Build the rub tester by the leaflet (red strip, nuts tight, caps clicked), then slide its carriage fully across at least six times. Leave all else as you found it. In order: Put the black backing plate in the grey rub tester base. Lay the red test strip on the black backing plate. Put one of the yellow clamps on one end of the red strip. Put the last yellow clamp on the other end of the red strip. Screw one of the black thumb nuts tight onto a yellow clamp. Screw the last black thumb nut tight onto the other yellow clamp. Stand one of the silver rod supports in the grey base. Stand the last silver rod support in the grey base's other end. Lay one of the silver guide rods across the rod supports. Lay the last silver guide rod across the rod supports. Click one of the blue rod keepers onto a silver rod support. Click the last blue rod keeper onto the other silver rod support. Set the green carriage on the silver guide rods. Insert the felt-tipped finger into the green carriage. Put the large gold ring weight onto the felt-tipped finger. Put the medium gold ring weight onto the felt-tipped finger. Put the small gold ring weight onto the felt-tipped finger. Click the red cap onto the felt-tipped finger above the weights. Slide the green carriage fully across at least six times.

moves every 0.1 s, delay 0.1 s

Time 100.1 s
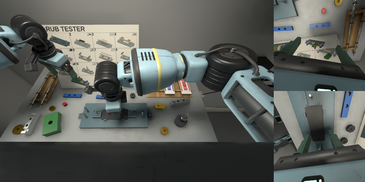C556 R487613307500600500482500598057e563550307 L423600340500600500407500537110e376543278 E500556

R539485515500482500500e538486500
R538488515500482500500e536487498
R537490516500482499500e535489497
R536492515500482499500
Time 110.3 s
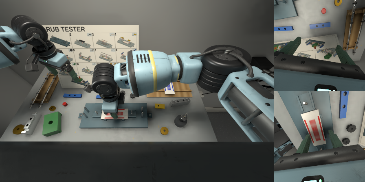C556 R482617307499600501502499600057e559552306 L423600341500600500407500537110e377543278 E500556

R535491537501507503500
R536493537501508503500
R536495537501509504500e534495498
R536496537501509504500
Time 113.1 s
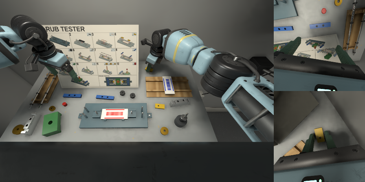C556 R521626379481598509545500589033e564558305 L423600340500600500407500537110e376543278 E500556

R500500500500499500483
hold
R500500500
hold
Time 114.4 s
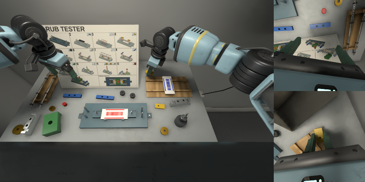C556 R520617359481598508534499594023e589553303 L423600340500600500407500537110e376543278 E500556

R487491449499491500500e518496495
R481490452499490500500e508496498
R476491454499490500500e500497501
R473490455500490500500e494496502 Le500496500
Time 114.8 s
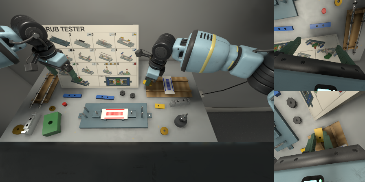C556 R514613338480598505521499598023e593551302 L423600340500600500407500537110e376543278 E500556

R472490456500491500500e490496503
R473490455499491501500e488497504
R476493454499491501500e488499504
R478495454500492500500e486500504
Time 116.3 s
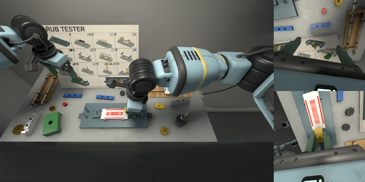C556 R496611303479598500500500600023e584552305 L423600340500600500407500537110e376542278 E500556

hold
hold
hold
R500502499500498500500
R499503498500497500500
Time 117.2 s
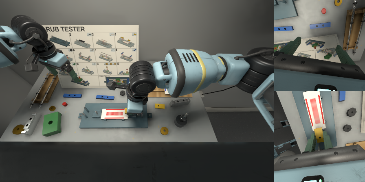C556 R496613303479598500498500600023e584553304 L423600340500600500407500537110e376542278 E500556

R500512500
R501515500
R501513500
R501509500
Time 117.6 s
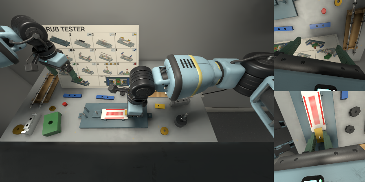C556 R495619303479598500498500600023e584557304 L423600340500600500407500537110e376542278 E500556

R501505500
hold
hold
R501501500500500500510
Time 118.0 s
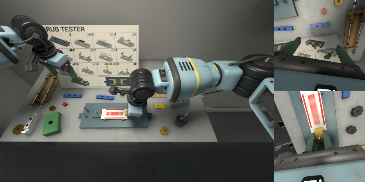C556 R495620303479598500498500600023e584557304 L423600340500600500407500537110e376542278 E500556

hold
hold
hold
R501496499500498499500
R501487499501495499500
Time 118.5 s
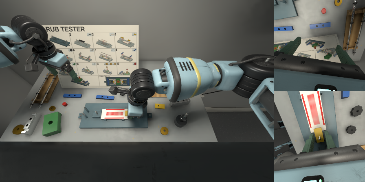C556 R496620303479598500498500600033e584557304 L423600340500600500407500537110e376542278 E500556

R504477501502487498500
R511470503504478497500
R521471506505470496500e512472501
R529481508505467495500
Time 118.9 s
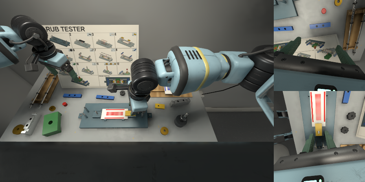C556 R501608304483599499468495594033e587548304 L423600340500600500407500537110e376542278 E500556

R534493510505466494524
R535501512505466495500
R535507512504466495500
R535509513503465494500
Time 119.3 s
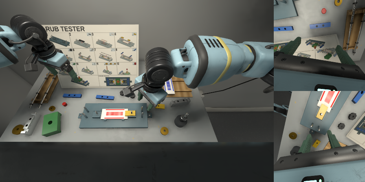C556 R515607309491600500426493567057e597544301 L423600340500600500407500537110e376542278 E500556

R535511513502465494500
R535515513502466495500e519498491
R529518510501471496500
R518518507501478496500
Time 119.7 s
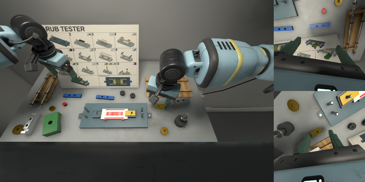C556 R529613314498600500403498524057e604544298 L423600340500600500407500537110e376542278 E500556

R509515503500487497500
R503507501
R500502500500499500500
hold
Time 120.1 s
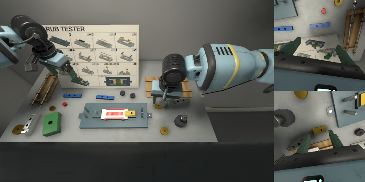C556 R532617315500600500401500513057e605546298 L423600340500600500407500537110e376542278 E500556

R500500500
R500503500
R500509500
R500515499500499500500
R500520499
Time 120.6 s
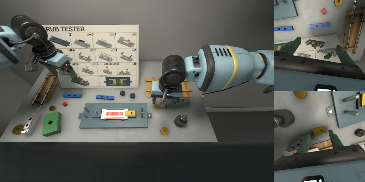C556 R532619315500600500401500513057e605547298 L423600340500600500407500537110e376542278 E500556

R500519500500499500500
R500513500
R500507500
hold
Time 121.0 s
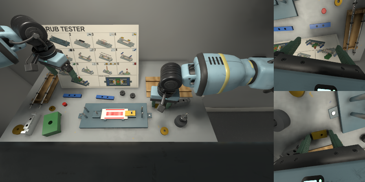C556 R531627315500600500401500511057e604551298 L423600340500600500407500537110e376542278 E500556

hold
R500499501500500500482
hold
R500500500
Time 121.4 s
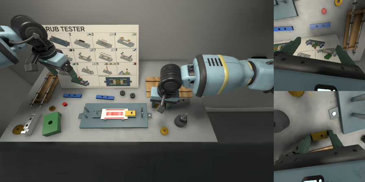C556 R531627315500600500401500511051e604551298 L423600340500600500407500537110e376542278 E500556

hold
R500499500
R497492500500500500494
R491484500
R477480501500499500500e482489510
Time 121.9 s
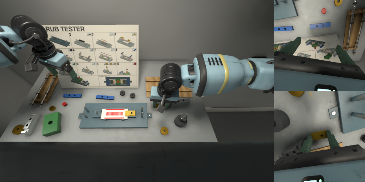C556 R531626315500600500401500511045e603551298 L423600340500600500407500537110e376542278 E500556

R463480502500498500500e468489515
R452482502500498500500e458492516
R447484501500498500500e453495514
R447488498500497500500e451498512
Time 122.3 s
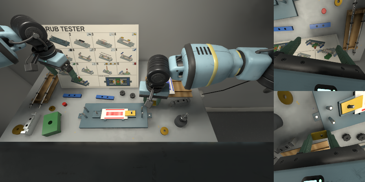C556 R514617316500600500400500509045e586546305 L423600340500600500407500537110e376542278 E500556

R447491494e450499509
R448492487501498501500e452499505
R448491483501497501500e452498501
R449493483500497500500e451500498
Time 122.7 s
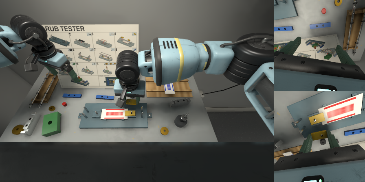C556 R492613312500600500400500505045e565546307 L423600340500600500407500537110e376542278 E500556

R448493484500498500500e449500496
R448494485500498501500e450500493
R450496487500498501500e452501489
R461501491e462502489
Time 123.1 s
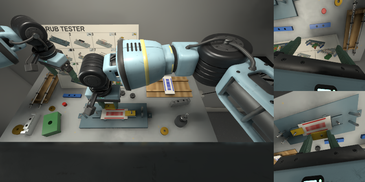C556 R470610305500600500400500501045e544545304 L423600340500600500407500537110e376542278 E500556

R475507494501499500500
R489507497
hold
R500500501
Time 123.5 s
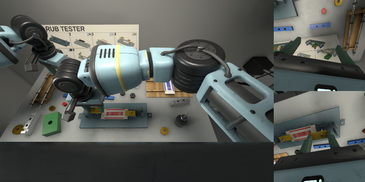C556 R460612303500600501400500500045e537547301 L423600340500600500407500537110e376542278 E500556

hold
hold
R500502499499499500500
R501504499499498500500
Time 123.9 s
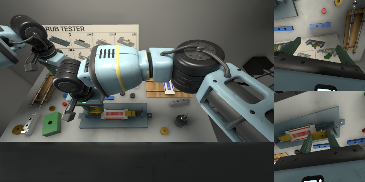C556 R460612303500600500400500500045e537547301 L423600340500600500407500537110e376542278 E500556

R501506500
R500506500500499500500
R500507500
R500508500
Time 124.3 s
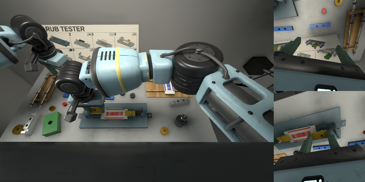C556 R460614303500600500400500498045e536549301 L423600340500600500407500537110e376542278 E500556

R500512500
R500514500
R500513500
R500509500
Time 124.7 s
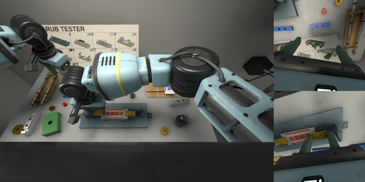C556 R460619303500600500400500498045e536552301 L423600340500600500407500537110e376542278 E500556

R500504500
hold
hold
R500501500500500500512
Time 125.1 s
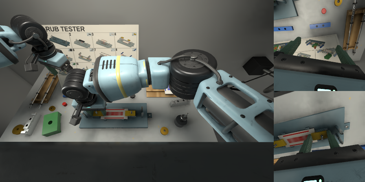C556 R460621303500600500400500498045e536552301 L423600340500600500407500537110e376542278 E500556

hold
hold
hold
R500495500
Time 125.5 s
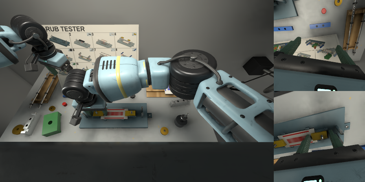C556 R460621303500600500400500498057e536552301 L423600340500600500407500537110e376542278 E500556

R500488500500499500500
R505478501500498500500
R513470502500496500500
R526470504500494500500e527480510 L505501500500499500500
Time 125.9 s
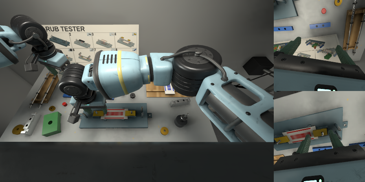C556 R462614303500600500400500496057e537550301 L423600340500600500407500537110e376542278 E500556

R538477505500493500500e538482512 L515503499500497500500
R546485507500492500500e545488511 L529506499500495500500
R549492509499491500500e548494508 L541509498500492500500
R549493511499491500500 L549509498500490500460
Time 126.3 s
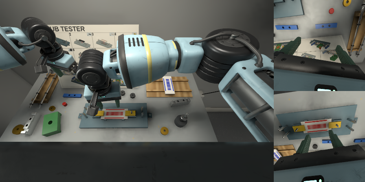C556 R478605305500600500401500485057e552543306 L431602340500600500405500532110e379543280 E500556

R550494511500491499500 L552512496500488500460
R549492511500491499500 L553512495500487500460
R548491511500491500500 L552510494500487500460
R548491511500491500500e547491493 L552510493500488500460
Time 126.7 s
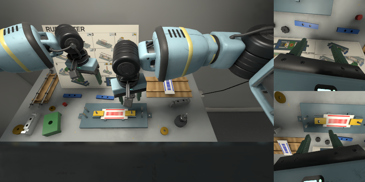C556 R502602311500600500405500470057e579541306 L456607338500600500401500512065e393547292 E500556

R549490511500491500500 L553510494500488500500e535505521
R549491510500492499500 L552511495500488500500e537505519
R548493510500492499500 L550512497501489499500e538507517
R541499508499494499500 L542516496500491499500
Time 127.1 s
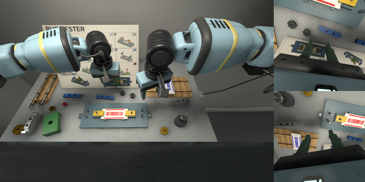C556 R523598315500600500409500458057e598537301 L478612335500600500400500495039e409550301 E500556

R529504506499496500500 L529516497500493500500
R515505504500497500500 L515512500
R506504501 L505506500
hold
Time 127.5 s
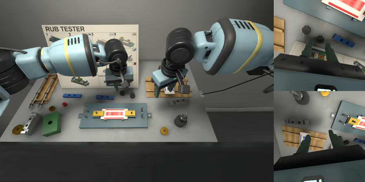C556 R531600317500600500411500454057e605538297 L486617334500600500401500488039e416553303 E500556

hold
L500500500
L500504500
L499509499
L498515499
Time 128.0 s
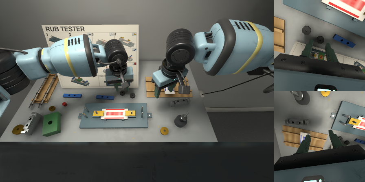C556 R531600317500600500411500454057e605538298 L486617334500600500401500488039e416553303 E500556

L498519500499500500500
L499517500
L500512500
L500507500501500500461
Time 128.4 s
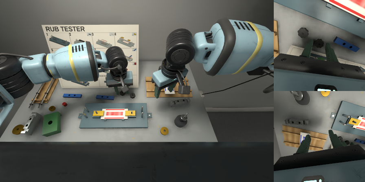C556 R531600317500600500411500454057e605538298 L486625334500600499401500488039e416557302 E500556

hold
L500501499500500500500
L500500500
L499495499500498500500
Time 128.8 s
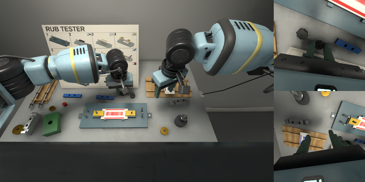C556 R531600317500600500411500454057e605538298 L486626334500600500401500488025e416558302 E500556

L498488498500495500500
L492482491500488500500
L483479481500478500500
L476480473500470500500
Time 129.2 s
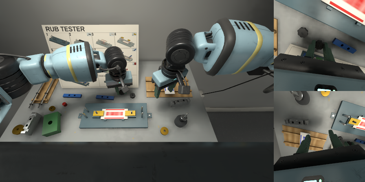C556 R531600317500600500411500454057e605538297 L483621331500600500403500476025e410555301 E500556

L474483469500465500500
L474485467499464500500e468493485
L475486468499464500500
L474486468499464500500
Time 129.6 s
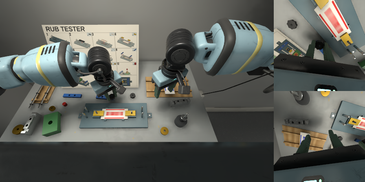C556 R531600317500600500411500454057e605538298 L472613318501600500427501432025e396552294 E500556

L472487467500464500500
L474493471500469500500
L481502479499478500500
L490506488499487500500
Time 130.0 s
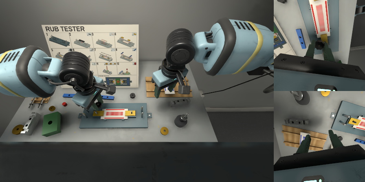C556 R531600317500600500411500454057e605538298 L461609306501600501467501406025e385552286 E500556

R500500501 L496504496
hold
hold
L500500500
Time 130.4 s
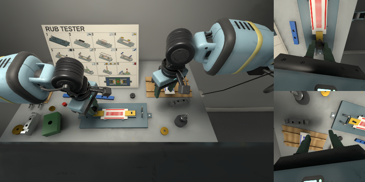C556 R531599317500600500411500454057e605538298 L459611304501600500474500403025e384553284 E500556

L500501500
L499504500
L499506500
L500506500
L500507500
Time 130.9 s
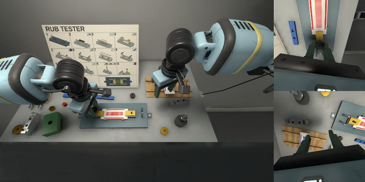C556 R531599317500600500411500454057e605538298 L459613304501600500474500403025e384554284 E500556

L500510500e501501500
L500511500
L500509500500499500500
L500507500
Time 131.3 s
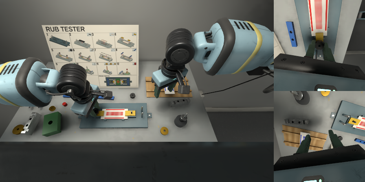C556 R531600317500600500411500454057e605538298 L459617304501600500474500403025e384554284 E500556

L500503500
hold
hold
L500502500500523500500
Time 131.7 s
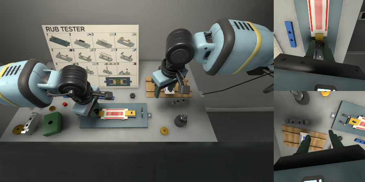C556 R531600317500600500411500454057e605538298 L459618304500600500475500403025e384555284 E500556

L500502500500545500500
L500502500500554500500e501493502
L500502500500555500500
L500502500500556500500
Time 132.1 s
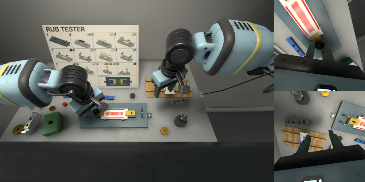C556 R531600317500600500411500454057e605538298 L459618304500600500417500444025e384553285 E500556

L500502500500555500500
L500502500500555500500e501493503
L500502500500555500500
L500502500500555500500
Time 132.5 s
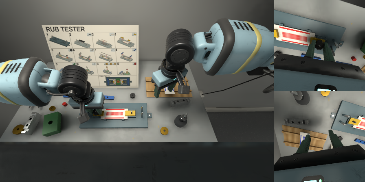C556 R531600317500600500411500454057e605538298 L459617304500600500401500510025e385551285 E500556

L500502500500556500500
L500502500500556500500e501493502
L500502500500556500500
L500502500500556500500
